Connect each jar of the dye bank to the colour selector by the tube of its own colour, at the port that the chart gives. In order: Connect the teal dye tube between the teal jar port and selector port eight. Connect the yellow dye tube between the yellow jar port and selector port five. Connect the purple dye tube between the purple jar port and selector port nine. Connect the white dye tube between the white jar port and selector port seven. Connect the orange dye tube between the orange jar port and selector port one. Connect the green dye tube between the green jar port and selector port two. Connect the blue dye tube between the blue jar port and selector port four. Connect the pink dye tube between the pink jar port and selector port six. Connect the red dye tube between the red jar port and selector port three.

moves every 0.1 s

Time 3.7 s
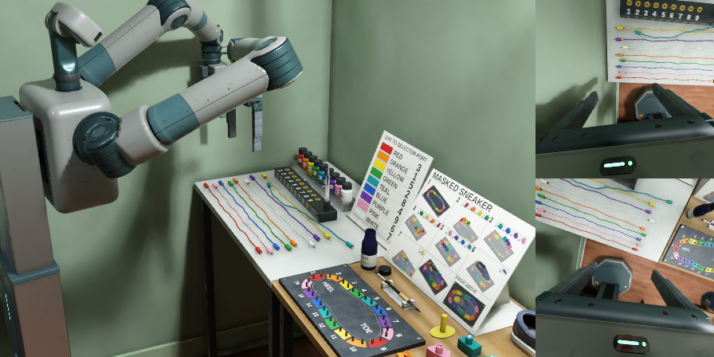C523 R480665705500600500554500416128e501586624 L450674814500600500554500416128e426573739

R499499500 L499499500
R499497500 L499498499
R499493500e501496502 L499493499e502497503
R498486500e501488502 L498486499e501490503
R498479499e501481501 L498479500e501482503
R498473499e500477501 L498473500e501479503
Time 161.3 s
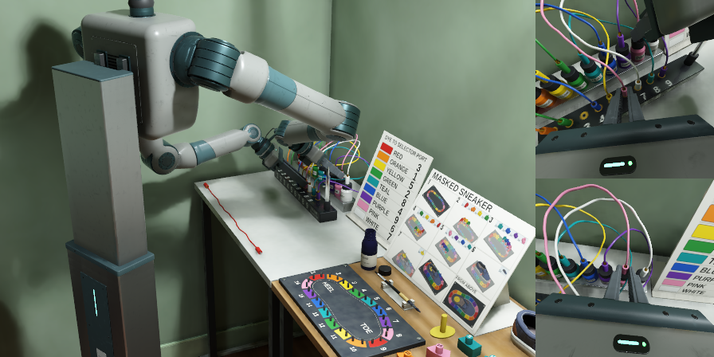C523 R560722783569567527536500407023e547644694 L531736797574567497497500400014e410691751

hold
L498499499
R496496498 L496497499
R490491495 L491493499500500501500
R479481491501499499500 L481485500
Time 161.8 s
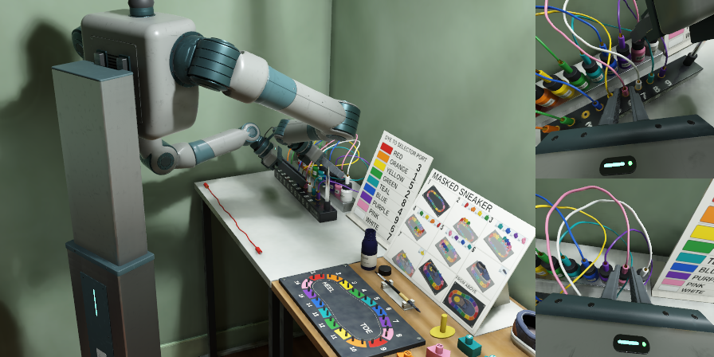C523 R559721783569567527536500407022e547643694 L529735797574567497497500400021e408691751

R466469487500497499500e507491498 L471475500501501501500
R455459483500494500500e509486498 L462471501504503502500e475507502
R448452481500491500500e511483498 L458472503508505502500e471506505
R446450479499488500500e511483497 L455480506512507502500e465506507
R445451478497485501500e510482499 L452488508516509501500
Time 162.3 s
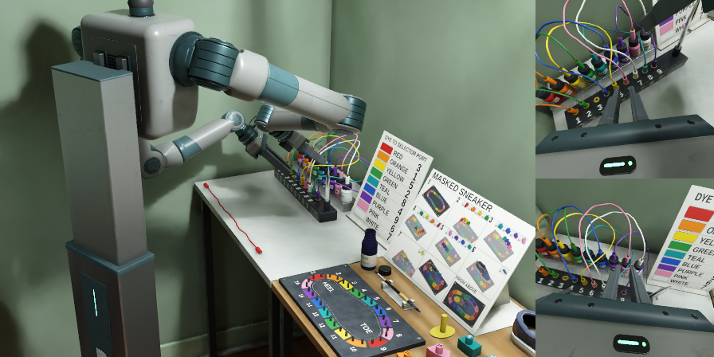C523 R540704775566567535546500411022e551638692 L514724798572569500492508401021e396695751

R449458474493484504500e510480499 L449496510521510500500
R454471468486485509500e512479496 L445501512525510500500
R462486460481487513500e513481491 L445505512527508501500
R469501455477488515500e513485486 L448507511528506504500
R474514451475488515500e511491484 L454508509528504508500
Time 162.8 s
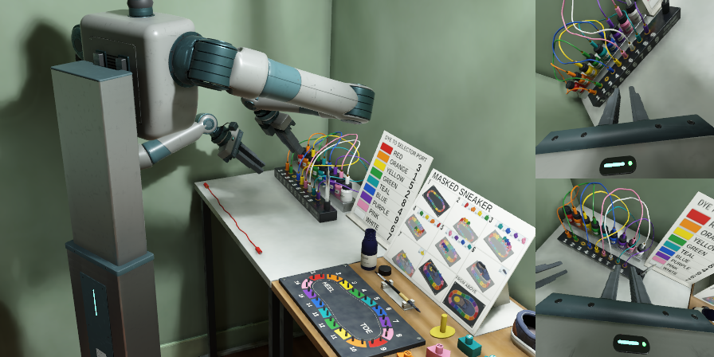C523 R521693761548581533566492425022e557630689 L490724803571568516479543413021e370697751

R477522449474488515500e508496484 L459507508528501511500
R478528449474489512500e504501490 L462507507527499514500
R478530451474489509500e499506497 L464506506526498517500
R477532452474488507500e494510504 L465505507525498519500
R476532454475488505500e491512509 L467504507523498522500
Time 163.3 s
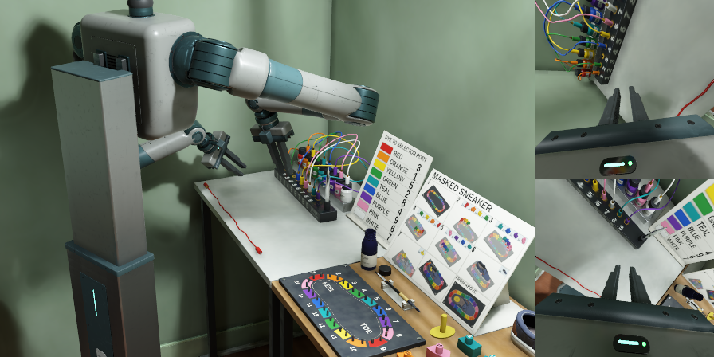C523 R511705739529595504580478445022e558631685 L473728807556570545465569437021e359698742

R477531457476487504500 L468503508521498524500
R478530459477486504500 L470502508518498526500
R479528459477485505500 L471502508515499527500
R480525461478484507500 L472502509512501529500
R481522462478483508500 L471501509509502530500
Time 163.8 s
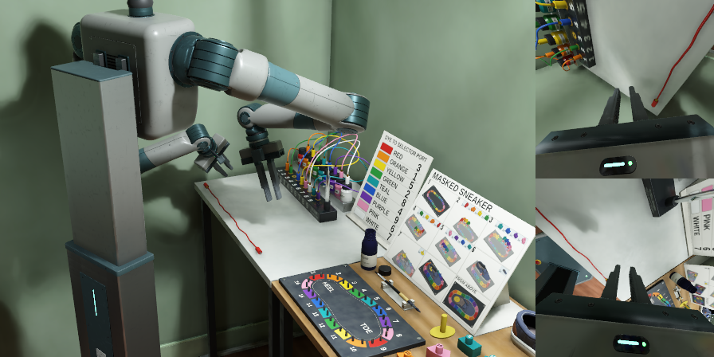C523 R501718720525594476591469474022e553638689 L459729811527571565438564455021e362698741

R482520463478482510500 L471500510506503531500
R482518463478482511500e490507512 L471501510503504531500
R483516463478481511500e490500518 L472501511500505531500
R484516465479481511500e488502519 L472503511497506530500
R485517467479481511500 L473506510495506529500
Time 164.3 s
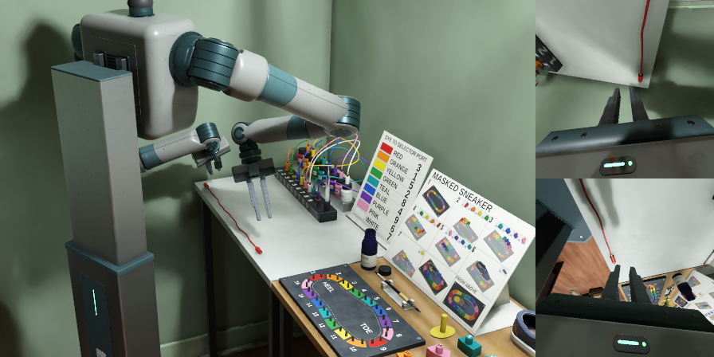C523 R494727704521585452598482511022e548641695 L447730816497574567412530464021e367697751

R486521470481483511500 L477511508495506525500
R488525476484485509500 L482517506496505521500
R493526483489489507500 L487520504497504515500
R496522491494494504500 L493518502499503508500
R499514496497497502500 L497512500
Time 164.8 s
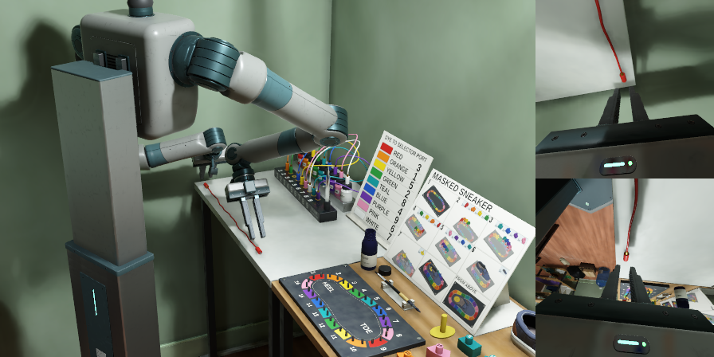C523 R490737695522575438594500533022e540649698 L439737819480574564405500470021e370695758

L499505499500501501500
hold
L500499499
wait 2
R499500499
hold
L500499499
R499500499
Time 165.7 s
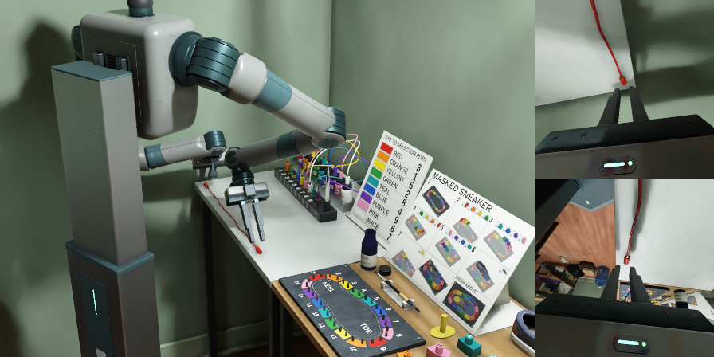C523 R489739694522575437594500534022e539650698 L439739819480574564404499471021e370695758

hold
L500499499
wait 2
R500503499 L500503499
R501506499 L500506498
R501510498 L500511498
R501512499 L500513498
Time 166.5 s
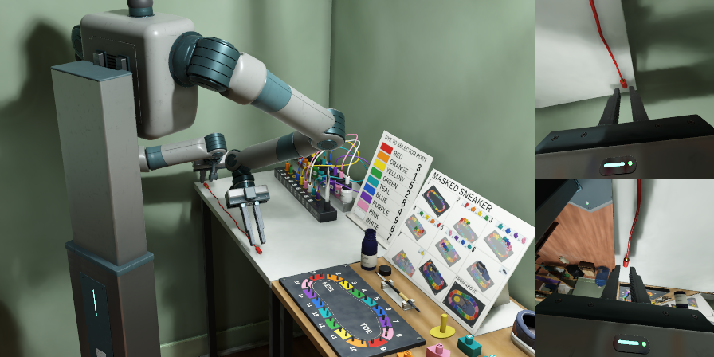C523 R490742694522575437594500534022e539651698 L440742818480574564404499471021e370695757

R500513499 L500513499
R499511499 L500511499
R499508499 L499507499
R500504499 L499504499
R500502499
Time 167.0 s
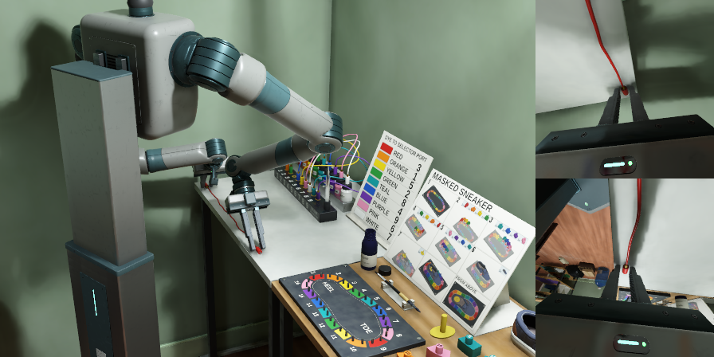C523 R490746694522575437594501534022e537654698 L440746818480574564404499471021e370696756

hold
hold
R500499500500500500479 L500499499500500500479
hold
hold
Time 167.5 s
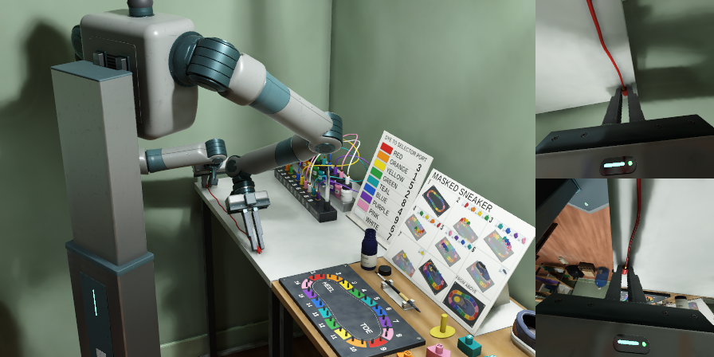C523 R490746694522575437594501534012e537654697 L440746818480574564404499471012e370696756

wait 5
R500499499
hold
hold
R499492502502501499500 L500492499501499497500e500502496
R499484505504502499500 L501484498501497494500
R500477511509505499500 L503476497503495486500
R500474515512506500500 L506473498505494480500
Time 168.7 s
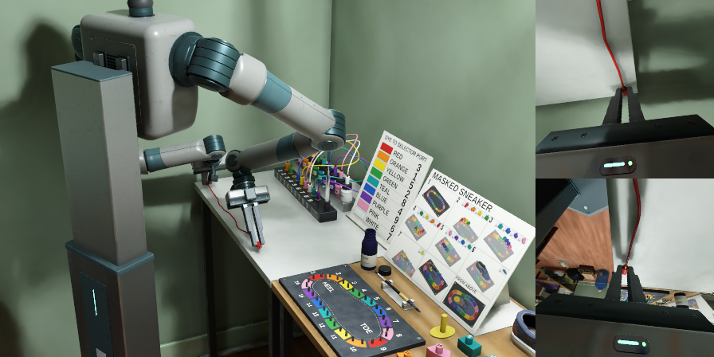C523 R490742696522577441595498532012e540651697 L440742818484575565406507468012e369696754

R501475520516508500500e521477492 L507473499507493475500
R502478522517508499500 L508476501507493472500
R502481523518509499500 L508479502507492471500
R502483523518509499500 L509480503506492471500
R502484524518509499500 L509481503505492471500
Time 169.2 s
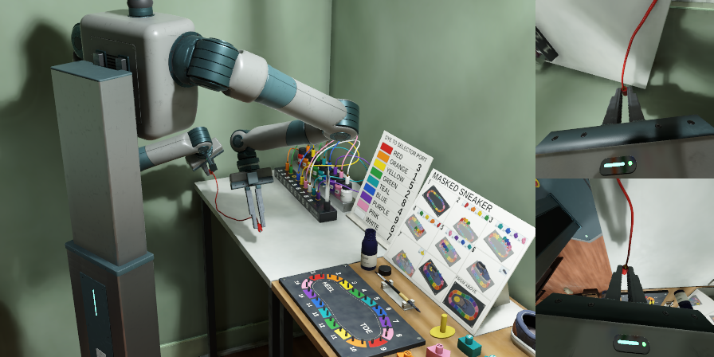C523 R491732706516590460598490518012e548642692 L444731818506570571422547460012e359697747

R503484525519509499500 L509481504505493470500
R503484526519509499500 L510482504504493470500
R502483528520510499500 L510481505503493470500
R503482529520510498500 L511480505500493470500
R503481530520510498500 L512479505499493470500
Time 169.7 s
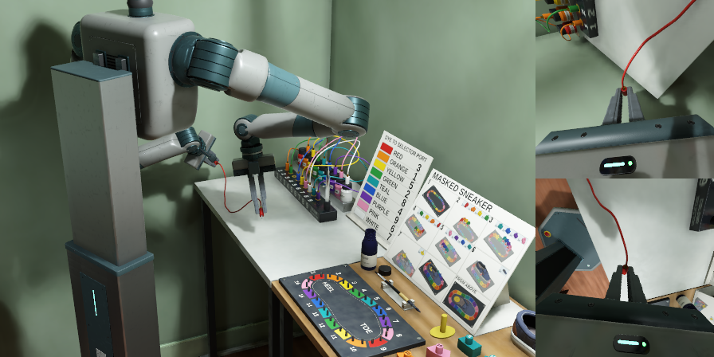C523 R492725718514598486599486499012e554638686 L449723821528559576456578455012e352697738

R503480531521511497500 L513477506496494470500
R502478533521511497500e504496496 L514477507494495470500
R502476535521512497500e501497500 L515474508492496471500
R503474538521512496500 L516473509489497471500
R503473539521513496500 L518471510487498473500
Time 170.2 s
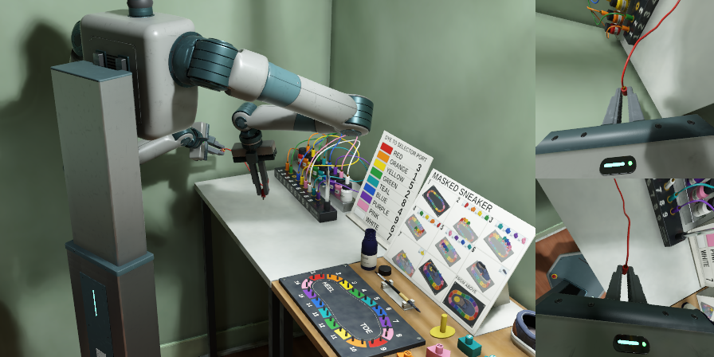C523 R494715734519597515596485477012e555637685 L456713824546550573498583444012e351697735

R504472540521513496500 L520470510484499473500
R505470542521513495500 L523469511482500475500
R506469544520513495500e491501518 L526468512481500476500
R509468547519514495500e489499522 L530467514479501478500
R512468549519515494500e490498523 L535466515478501479500
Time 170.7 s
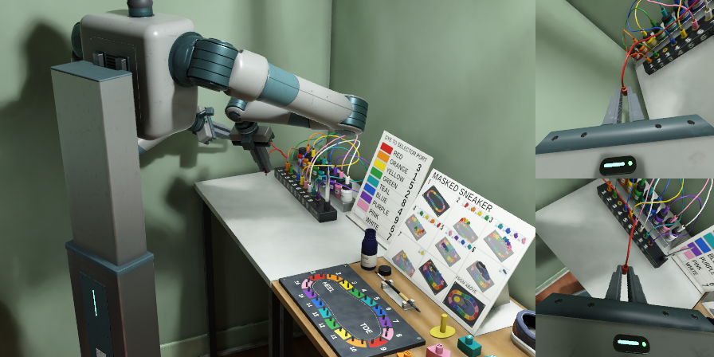C523 R496702753531587538588489454012e552638691 L467700830565547560528559424012e356697746

R518468552519515494500e488497523 L544466518476499482500
R522470553518515494500e489496522 L553467519476498486500
R528474552515514495500e492493519 L560470521477496491500
R532479549513514496500e493493516 L564475522478494496500
R534485545510512497500e495493513 L566482522480492500500
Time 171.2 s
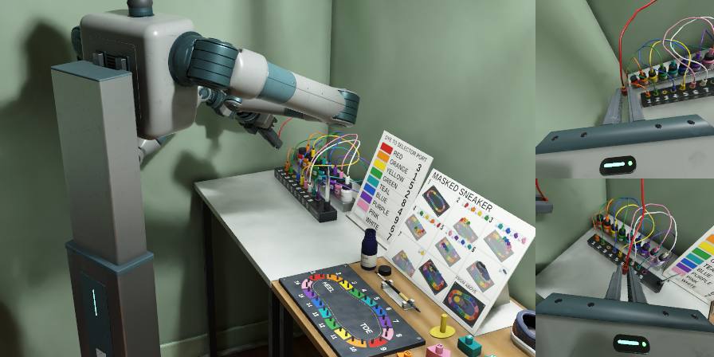C523 R507690777548573549574497433012e547636700 L490686840572552546540522411012e383693763

R535489541508511497500e496494511 L566488522482491503500
R535494537506510497500e496495510 L566496522484490505500
R533498534505509498500e495497509 L564505523486489506500
R528504528503508498500e493500509 L559520524489488505500
R521510522502507499500e491504509 L550535524493487503500
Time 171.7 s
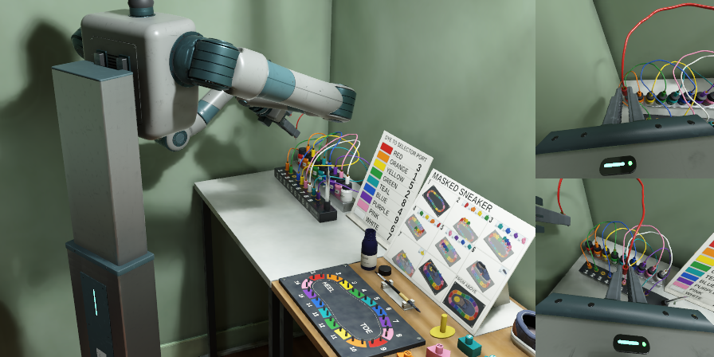C523 R522688794558567547562501421012e545634705 L520687851562567541553502415012e419678773

R510519513500505499500e490509507 L536550521497488500500
R501526505500503500500e489514505 L522558516499490499500
R496529500499502500500e489516502 L509558510501493498500
R494527498e490515501 L502549505
R495521498 L498536501
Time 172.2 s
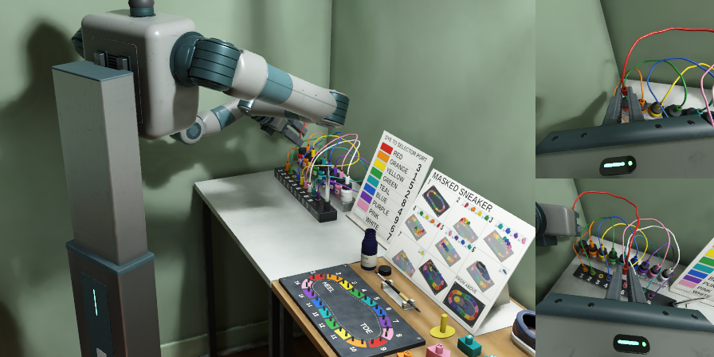C523 R525699798561566543557500418012e540639708 L531710858556568546564499423012e428674771

R496515498 L497524500
R498507499 L498513499
hold
hold
hold
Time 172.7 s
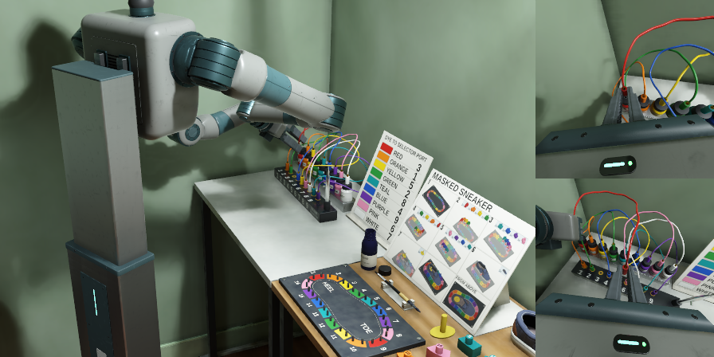C523 R524703798561567543557500418012e539642707 L531716858556568547564499423012e428674771

hold
hold
hold
L498498500
hold
hold
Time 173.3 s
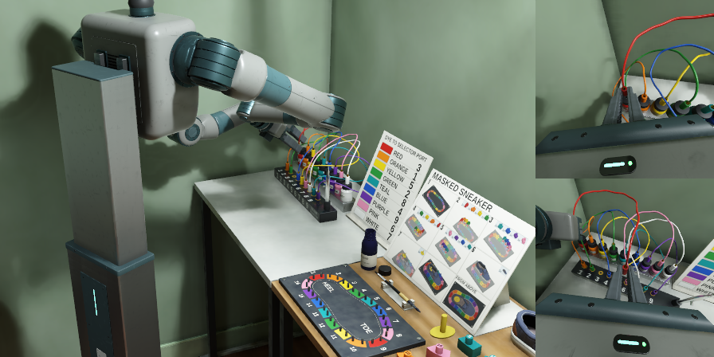C523 R524703798561567543557500418012e539642707 L531716858556568547564499423012e427675771

L499499499
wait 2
L498497500500499499500
L497496501
L496496502500498500500
L496497503
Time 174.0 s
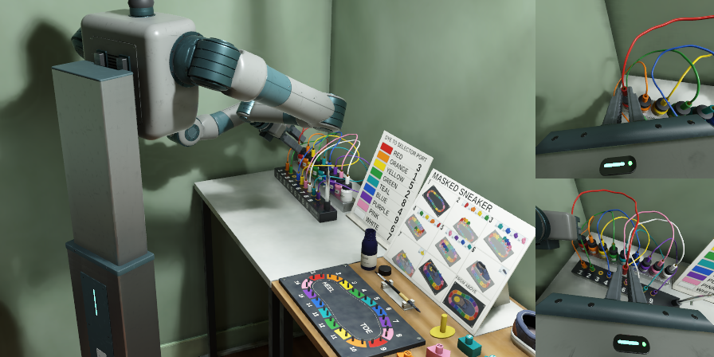C523 R524703798561567543557500418012e539642707 L530716859556568548566499425012e427675771

L497499503
L497502502501499500500
L498504501
L498505499
L499503499
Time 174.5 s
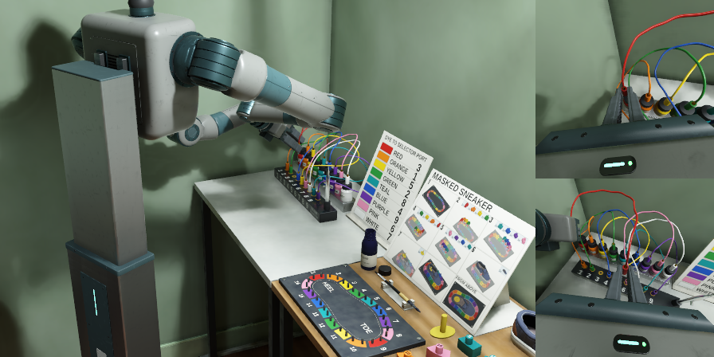C523 R524703798561567543557500418012e539642707 L529718860555568549566500425012e427675771

hold
hold
hold
L501499497
L503500496
L503500494
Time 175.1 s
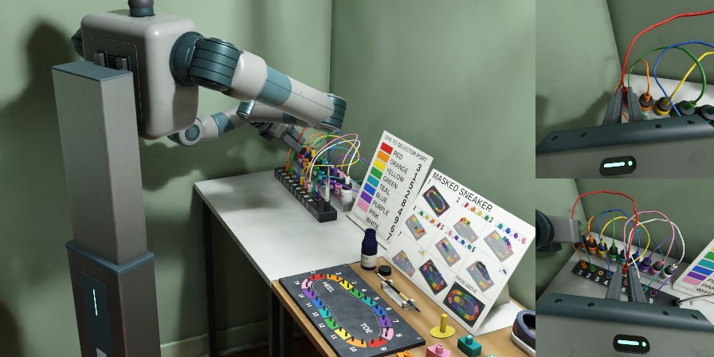C523 R524703798561567543557500418012e539642707 L530718859555567549566500425012e427675770

L503500495
L502501496
L501502498
L500504499
L499506499
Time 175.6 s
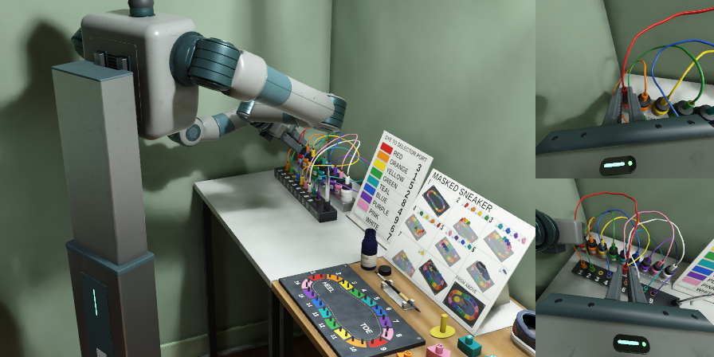C523 R524703798561567543557500418012e539642707 L531720858555567549566500425012e428675770

L499508499
L499511499
L499512499
R500500500 L499514499
L499514499
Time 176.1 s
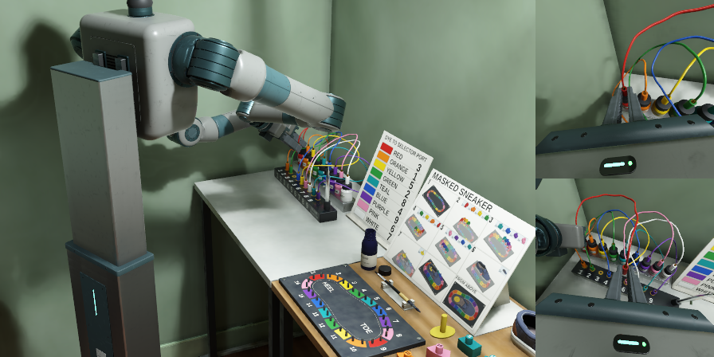C523 R524703797561567543557500418012e539642707 L531722858556566550566500425012e428675769

L499514499
L498511499
L498510499
L498506499
L498502499
L499499499
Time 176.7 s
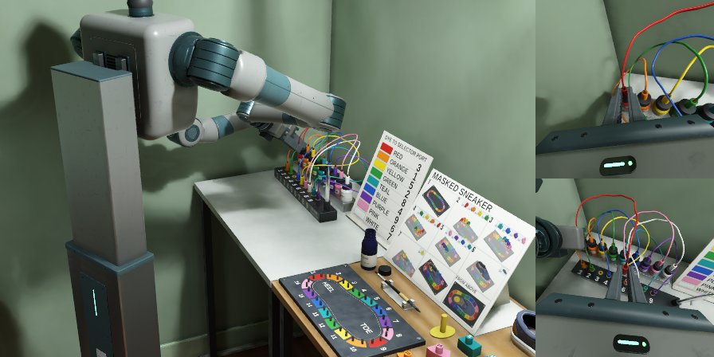C523 R524703797561567543557500418012e539642707 L531722858556566550566500425012e428675769

L499497499
hold
hold
hold
hold
L499497499500500500510
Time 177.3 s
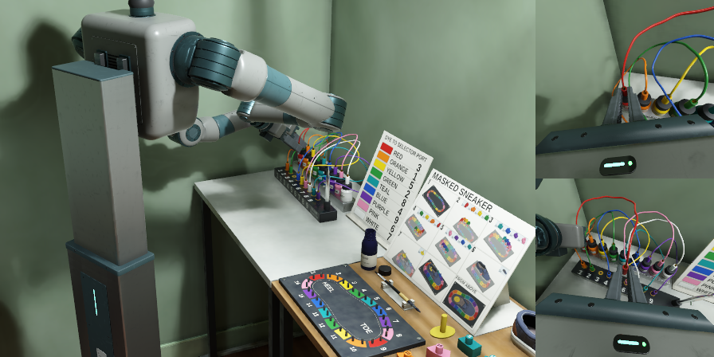C523 R524703798561567543557500418012e539642707 L531722858555568549566500425012e428675770

L498497499500500500509
hold
hold
L499499498
R500500499501499500500 L496495496
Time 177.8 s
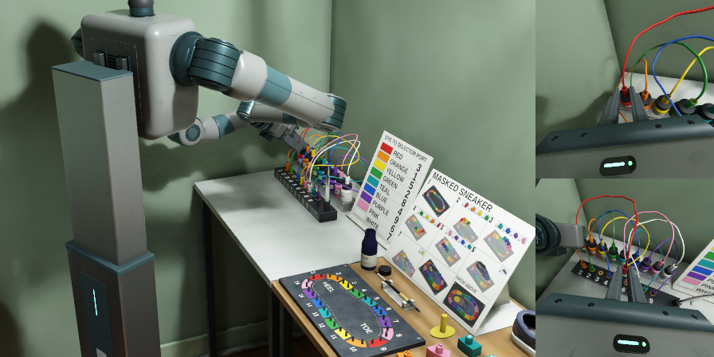C523 R524703798561567543557500418012e539642707 L531721858555568549566500425021e428675769

R500501499503497500500 L491489491
R501501496507492500500 L482477484
R502502494510487499500 L474468478500501500500
R501503497510485497500 L468459473
R498503504508486493500 L466454471500502500500
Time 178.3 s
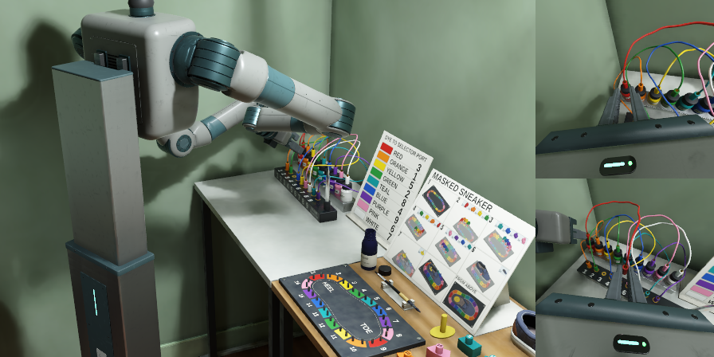C523 R525704797555560559569507428012e544643699 L521709849556568548566500425021e421682764

R494505518500492488500e488500517 L464452471500503500500
R491505530492499485500e469498543 L462451474500504500500
R489503536488505487500e459497554 L460452475499504500500
R490503536489507493500e459498548 L458454479498502501500
R493507534494508503500e466500534 L453464493496496503500
